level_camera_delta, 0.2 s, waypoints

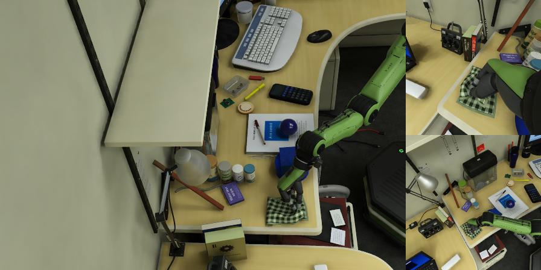R 142 1409 928, 21 87 -45, -98 17 -11, 0, tips 15 40 125, 16 53 126, 6 44 68, -10 41 60. Camera 1452, -9 74 67, 99 12 0

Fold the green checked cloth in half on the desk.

R499505507501498503501t501507498i501491497m500500500r500500500
